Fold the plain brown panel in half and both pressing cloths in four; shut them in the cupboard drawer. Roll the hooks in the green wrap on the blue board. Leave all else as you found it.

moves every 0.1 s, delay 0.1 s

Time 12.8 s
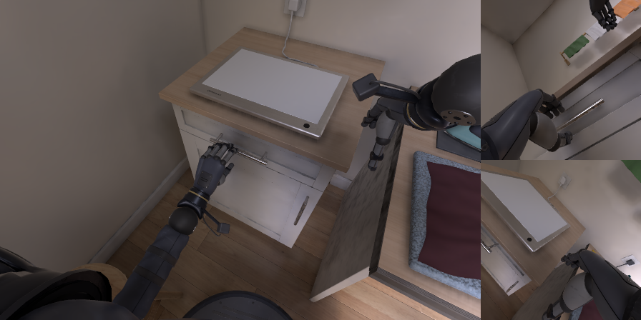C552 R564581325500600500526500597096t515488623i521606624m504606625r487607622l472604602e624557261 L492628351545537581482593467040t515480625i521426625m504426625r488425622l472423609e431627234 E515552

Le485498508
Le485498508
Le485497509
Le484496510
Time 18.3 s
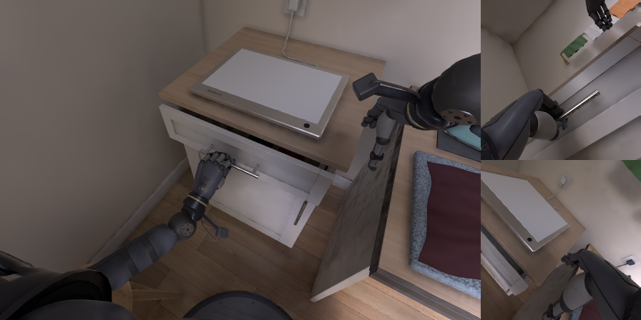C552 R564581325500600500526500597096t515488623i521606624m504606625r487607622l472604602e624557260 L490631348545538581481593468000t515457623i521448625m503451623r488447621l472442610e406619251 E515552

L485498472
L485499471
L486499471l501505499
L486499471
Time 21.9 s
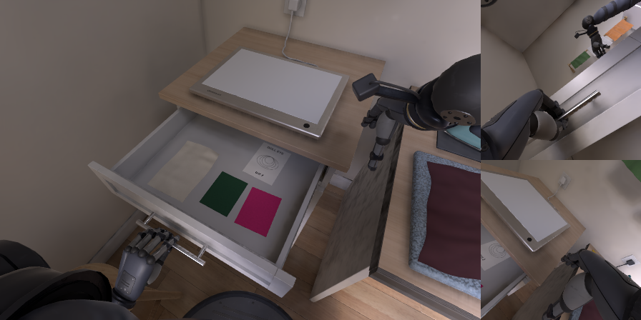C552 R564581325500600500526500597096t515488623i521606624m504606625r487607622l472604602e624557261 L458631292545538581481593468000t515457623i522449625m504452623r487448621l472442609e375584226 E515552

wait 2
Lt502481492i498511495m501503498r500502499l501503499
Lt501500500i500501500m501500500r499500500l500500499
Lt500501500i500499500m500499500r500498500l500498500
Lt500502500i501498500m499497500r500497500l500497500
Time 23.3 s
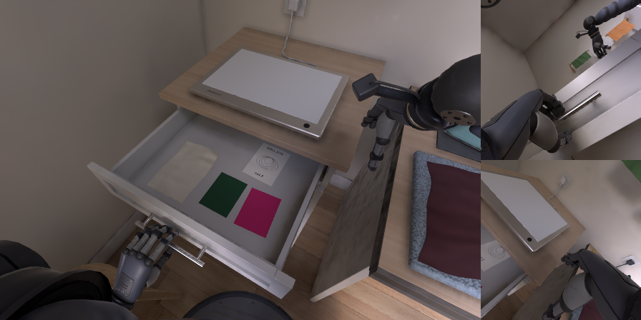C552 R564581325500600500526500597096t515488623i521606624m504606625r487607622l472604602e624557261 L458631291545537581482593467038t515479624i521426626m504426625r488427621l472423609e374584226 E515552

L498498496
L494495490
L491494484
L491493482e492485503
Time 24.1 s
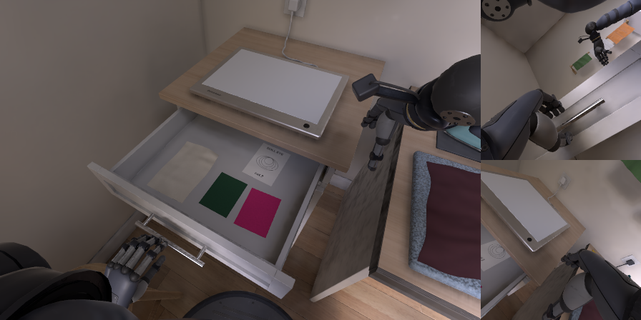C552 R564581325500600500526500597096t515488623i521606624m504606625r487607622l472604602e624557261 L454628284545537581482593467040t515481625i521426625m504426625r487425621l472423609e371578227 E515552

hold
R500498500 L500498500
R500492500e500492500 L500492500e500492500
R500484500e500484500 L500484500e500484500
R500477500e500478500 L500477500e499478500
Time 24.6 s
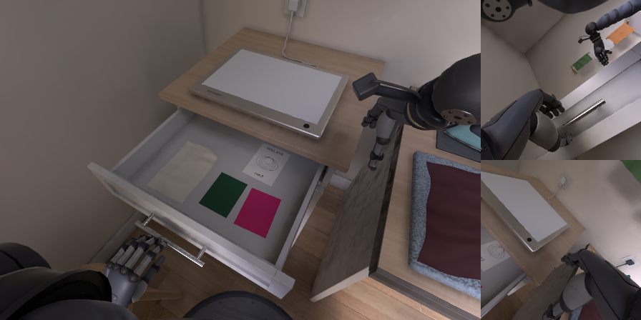C552 R564581325500600500526500597096t515488623i521606624m504606625r487607622l472604602e624557261 L453627284545537581482593467040t515481625i521426625m504426625r487425621l472423609e371577227 E515552

R500474500e500477501 L500474500e498476501
R500475500e499478501 L500476500e498477502
R500479500e500480500 L500480500e500480501
R500481500e500480500 L500481500e501481499
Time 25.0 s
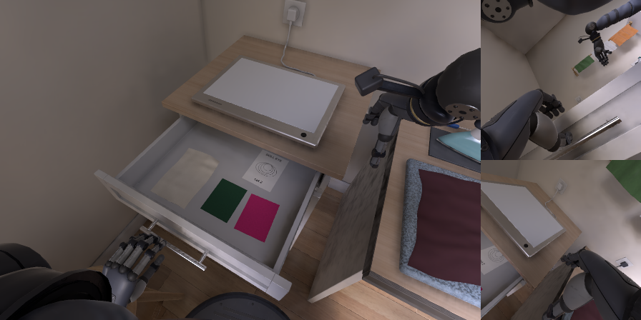C552 R564579325500600500526500597096t515488623i521606624m504606625r487607622l472604602e624556261 L453626284545538581482593467040t515481625i521426625m504426625r487425621l472423609e370576227 E515552

R500481500e500480500 L500480500e500480499
R500480500e500480500 L500480500e500480500
R500483500e500481499 L500483500e501482499
R500489500e500486498 L500489500e503487498
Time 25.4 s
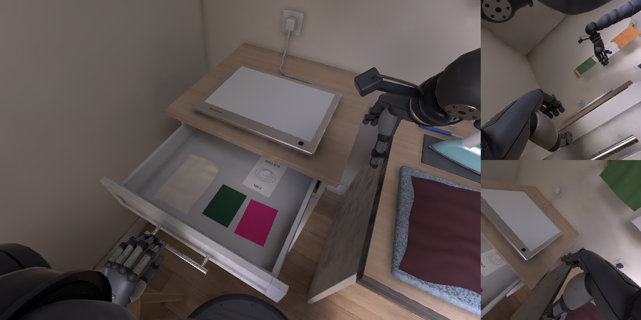C552 R564579325500600500526500597096t515488623i521606624m504606625r487607622l472604602e624556261 L453626284545537581482593467040t515481625i521426625m504426625r487425621l472423609e370576227 E515552

hold
hold
hold
hold
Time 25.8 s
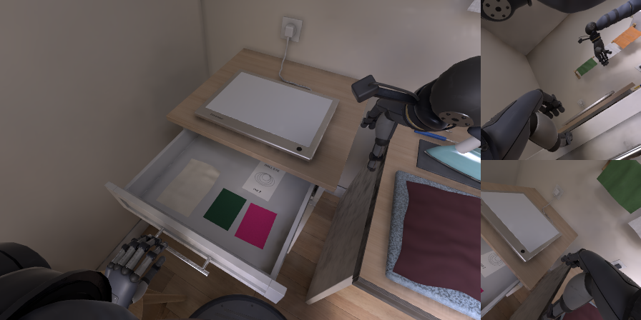C552 R564582325500600500526500597096t515488623i521606624m504606625r487607622l472604602e624557261 L453628284545537581482593467040t515481625i521426625m504426625r487425621l472423609e371578227 E515552

hold
Le501500495
Le506500481
Le509499472
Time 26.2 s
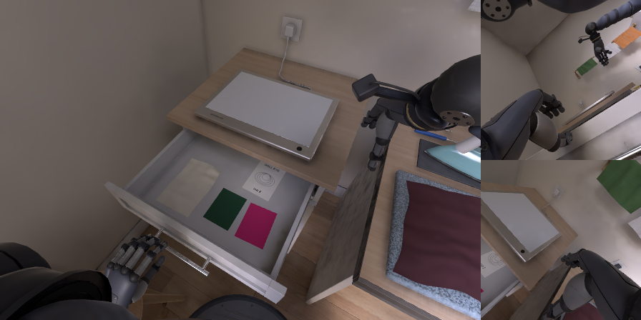C552 R564581325500600500526500597096t515488623i521606624m504606625r487607622l472604602e624557261 L453628284545537581482593467040t515481625i521426625m504426625r487425621l472423609e371578226 E515552

Le512499470
Le514500469
L501500501e516501470
L505497512499500501500e512504482
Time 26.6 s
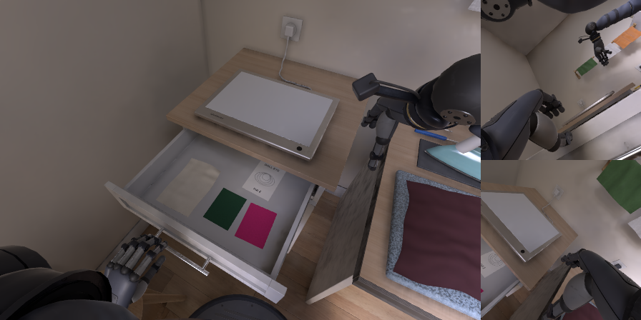C552 R564581325500600500526500597096t515488623i521606624m504606625r487607622l472604602e624557261 L454628284545537581482593467040t515481625i521426625m504426625r487425621l472423609e376577214 E515552

L511494525497500502500
L515492534496500502500
L515492535496500502500
L515492534496500502500
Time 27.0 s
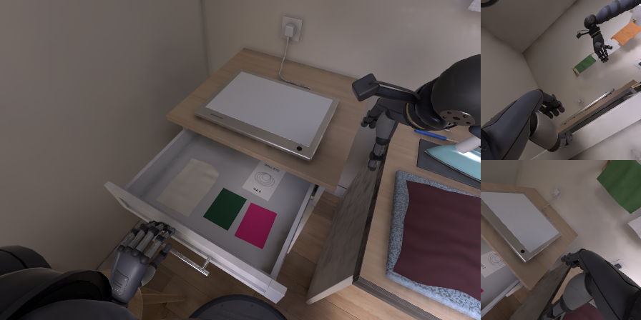C552 R564581325500600500526500597096t515488623i521606624m504606625r487607622l472604602e624557261 L458626293544541580480591464040t515481625i521426625m504426625r487425621l472423609e380581210 E515552

L515492534496500503500
L515492534496500503500
L515492534496500502500
L516492535496500502500
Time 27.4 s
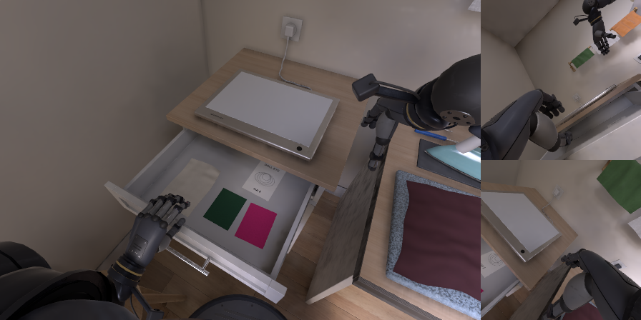C552 R564581325500600500526500597096t515488623i521606624m504606625r487607622l472604602e624557261 L465623310542548577476588458040t515481625i521426625m504426625r487425621l472423609e386593212 E515552

L515492535495500503500
L512488531493499504500
L509484527491499505500
L508481524489499506500e593546489
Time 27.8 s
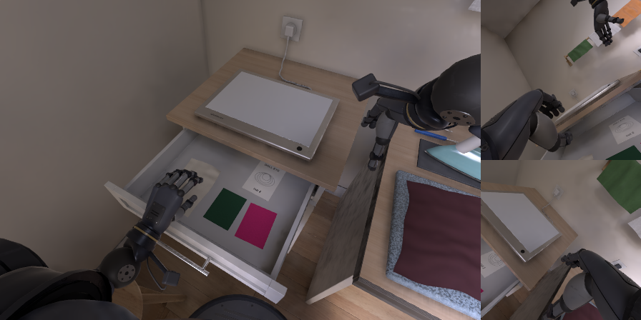C552 R564581325500600500526500597096t515488623i521606624m504606625r487607622l472604602e624557261 L470620322540555573473583452040t515481625i521426625m504426625r487425621l472423609e398604211 E515552

L507482525487498506500e590543511
L506484526486498507500
L505484527486498507500
L505483527486498507500
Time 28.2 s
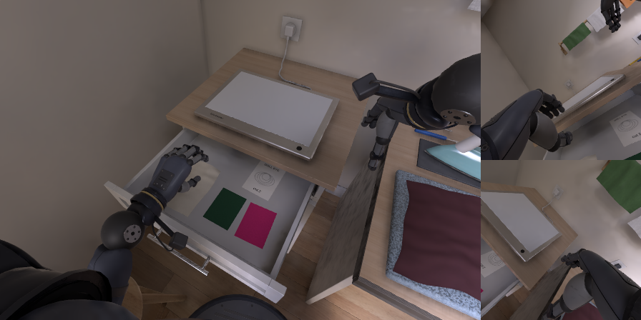C552 R564581325500600500526500597096t515488623i521606624m504606625r487607622l472604602e624557261 L473612333533571563467571438040t515481625i521426625m504426625r487425621l472423609e432622216 E515552

L506482527486498507500e518517572
L508482527486498507500e496509578
L507483527486498507500e483500581
L506483527486498506500e480491581
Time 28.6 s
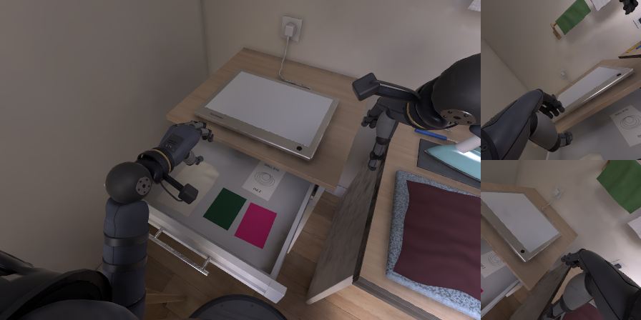C552 R564581325500600500526500597096t515488623i521606624m504606625r487607622l472604602e624557261 L475604345522586546463551422040t515481625i521426625m504426625r487425621l472423609e439629254 E515552

L505483527487498506500e480482579
L504486520490499505500e485482557
L502493509e493490526
L501498501499500501500
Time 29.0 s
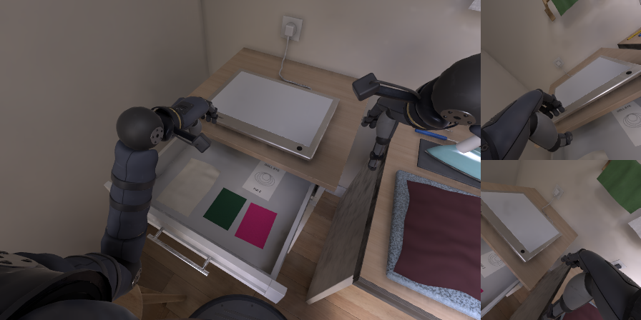C552 R564581325500600500526500597096t515488623i521606624m504606625r487607622l472604602e624557260 L477599354514594532462535414040t515481625i521426625m504426625r487425621l472423609e434624276 E515552

hold
hold
Le487497501
Le469491506
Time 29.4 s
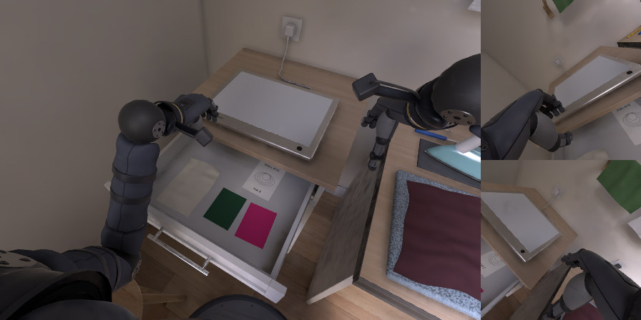C552 R564581325500600500526500597096t515488623i521606624m504606625r487607622l472604602e624557261 L477598355513594531461534414040t515481625i521426625m504426625r487425621l472423609e433623278 E515552

Le457485509
Le455481511
Le456477512
Le458474512
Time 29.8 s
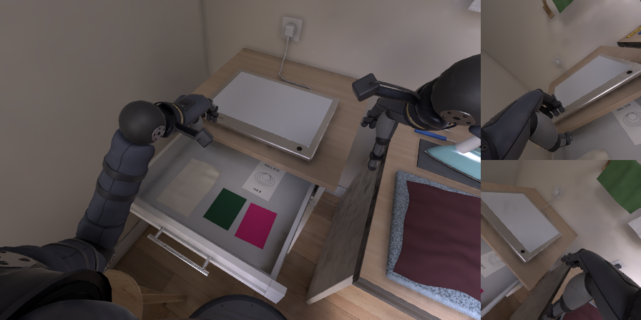C552 R564581325500600500526500597096t515488623i521606624m504606625r487607622l472604602e624557261 L477599355513594531461534414040t515481625i521426625m504426625r487425621l472423609e418617281 E515552

Le461472512
Le465470512
Le468468512
Le471466512
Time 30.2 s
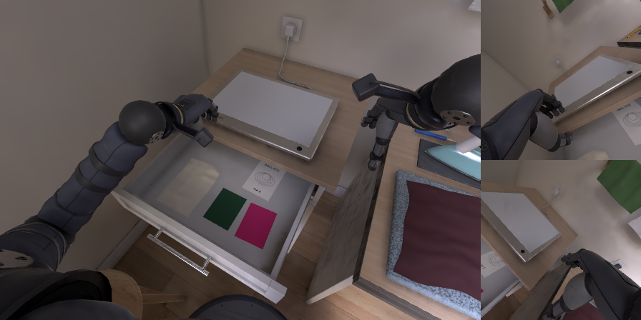C552 R564581325500600500526500597096t515488623i521606624m504606625r487607622l472604602e624557261 L477599354513594531461534414040t515481625i521426625m504426625r487425621l472423609e401605287 E515552

Le474466511
Le478468509
Le487479506
hold
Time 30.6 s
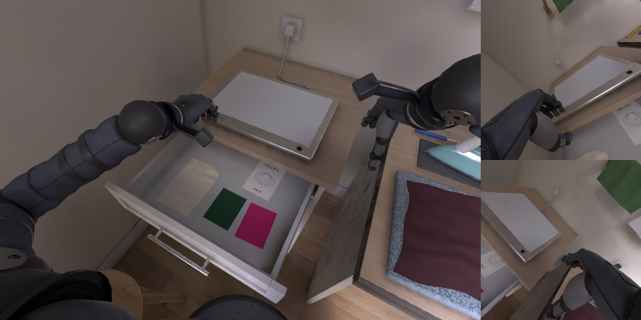C552 R564581325500600500526500597096t515488623i521606624m504606625r487607622l472604602e624557261 L477599355513594531462534414040t515481625i521426625m504426625r487425621l472423609e390589292 E515552

hold
hold
B500500498
B500500494
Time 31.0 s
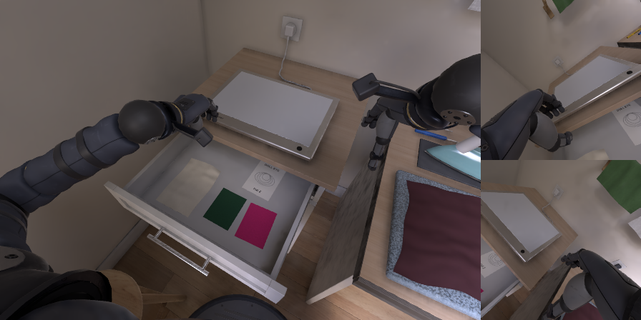C552 R564581325500600500526500597096t515488623i521606624m504606625r487607622l472604602e624557261 L477599355514594531461534414040t515481625i521426625m504426625r487425621l472423609e389589292 E515552

B500500487
B500500480
B500500474
R501500499 L501500500 B500500468
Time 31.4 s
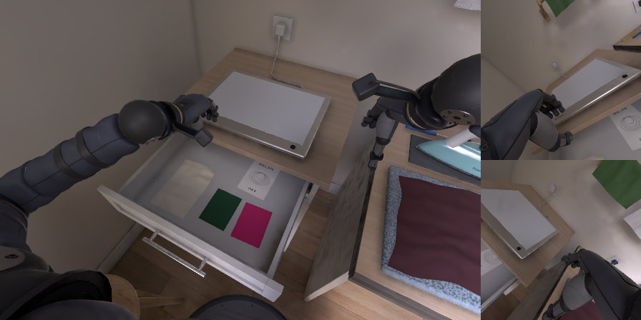C552 R564581325500600500526500597096t515488623i521606624m504606625r487607622l472604602e624557261 L477599355514594531461534414040t515481625i521426625m504426625r487425621l472423609e390589292 E515552

B500500462
B500500457
L501500499 B500500452
B500500446
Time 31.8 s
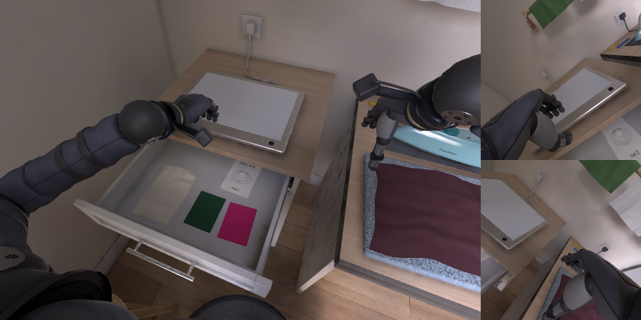C552 R564581325500600500526500597096t515488623i521606624m504606625r487607622l472604602e623557263 L477599355514594531461534414040t515481625i521426625m504426625r487425621l472423609e388589290 E515552

R501500499 B500500441
B500500437
B500500432
B500500428
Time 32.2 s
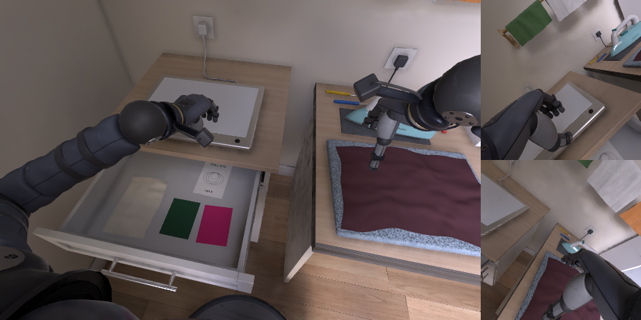C552 R565581325500600500526500597096t515488623i521606624m504606625r487607622l472604602e623557263 L478599354514594531461534414040t515481625i521426625m504426625r487425621l472423609e388589289 E515552

L501499500 B500500425
B500500423
B500500420
L500500500 B500500417
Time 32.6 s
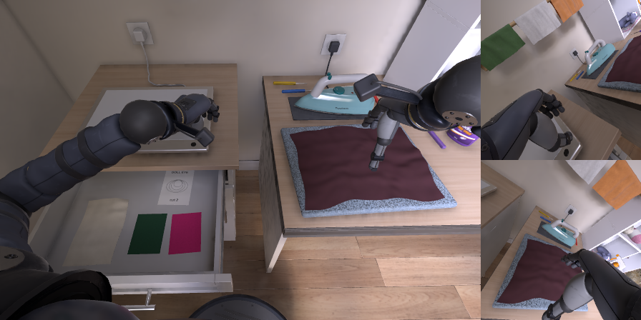C552 R565581325500600500526500597096t515488623i521606624m504606625r487607622l472604602e623557264 L478599354514594531461534414040t515481625i521426625m504426625r487425621l472423609e388589289 E515552

B500500415
B500500414
B500500413
B500500413
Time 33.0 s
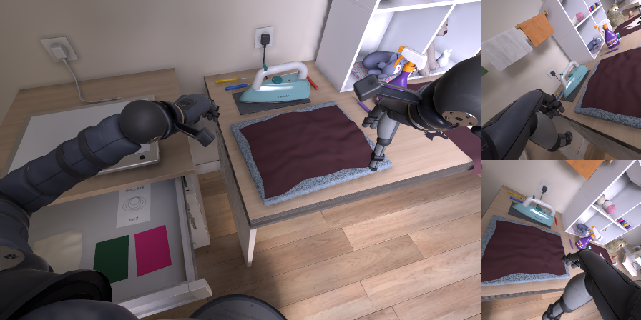C552 R565581325500600500526500597096t515488623i521606624m504606625r487607622l472604602e623557264 L478599355514594531461534414040t515481625i521426625m504426625r487425621l472423609e388589289 E515552

B500500413
B500500414
B500500415
B500500417
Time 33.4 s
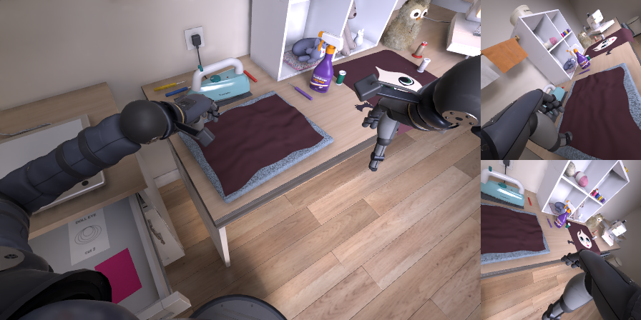C552 R565581325500600500526500597096t515488623i521606624m504606625r487607622l472604602e623557264 L478599355513594531461534414040t515481625i521426625m504426625r487425621l472423609e388589289 E515552

B500500419
B500500422
B500500425
B500500428
